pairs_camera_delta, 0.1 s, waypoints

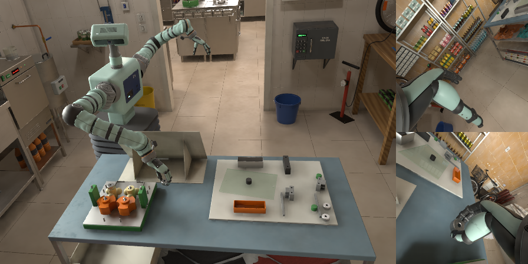R -145 212 1385, 9 85 53, 78 27 -56, 22, tips 13 22 104, 20 57 105, 5 57 105. L 22 -509 2089, 9 85 53, -96 -8 28, 81, tips 13 10 103, 18 -89 104, 3 -89 105. Base. Camera 1003, -9 -85 -53

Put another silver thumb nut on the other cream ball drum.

R: position x=-25 y=-14 z=-10 grip=-14 thumb thumb_x=+1 thumb_y=+11 thumb_z=-3 index index_x=-1 index_y=-6 index_z=-1 middle middle_x=+0 middle_y=-4 middle_z=-2 | L: position x=-1 y=+0 z=+1 rotation rx=+0.1 ry=-0.1 rz=+0.1 thumb thumb_x=+0 thumb_y=+0 thumb_z=+0 | base forward=-1 left=+0 turn_left=+0.0
